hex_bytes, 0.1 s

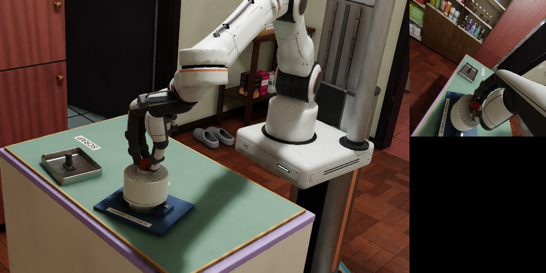R -82 534 1023, -3 100 4, -59 -5 81, 20, tips 18 46 176, 34 86 178, 9 88 178, -15 61 79, -31 59 72. Base. Camera 671, 3 42 91, 100 -8 0

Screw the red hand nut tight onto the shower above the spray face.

800800800800800800F67800800800800800800800800800800800800800800800800800800
